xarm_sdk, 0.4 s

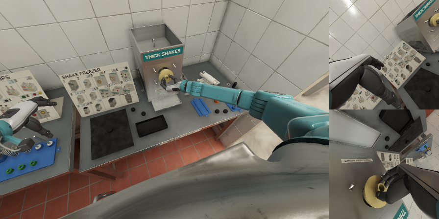R 632 -239 979, 100 0 -1, -1 87 -50, 21, tips 16 28 124, 24 65 125, 6 64 125. L 448 279 1100, 31 -5 -95, -94 16 -31, 96, tips 15 12 123, 21 -106 124, 4 -106 125. Base. Camera 100 -25 1476, 53 -20 -82, -35 -94 0
right.set_servo_cartesian([632.5, -238.6, 979.3, -90.8, 60.3, -90.4])
right.set_gripper_position(188)
right.move_thumb(16.2, 28.3, 123.7)
right.move_index(24.5, 64.9, 124.9)
right.move_middle(5.8, 64.2, 124.9)
left.set_servo_cartesian([448.1, 279.3, 1099.8, -161.9, 0.0, -99.6])
left.set_gripper_position(850)
left.move_thumb(15.2, 12.0, 123.1)
left.move_index(21.2, -105.7, 124.2)
left.move_middle(4.1, -106.2, 125.3)
base.move(0.0, 0.0, 0.0)

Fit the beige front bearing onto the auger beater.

right.set_servo_cartesian([634.4, -238.0, 979.2, -85.1, 59.9, -84.8])
right.set_gripper_position(60)
right.move_thumb(17.9, 47.9, 117.9)
right.move_index(22.5, 54.5, 121.8)
right.move_middle(5.6, 55.3, 121.0)
left.set_servo_cartesian([448.1, 279.5, 1099.7, -161.9, 0.0, -99.6])
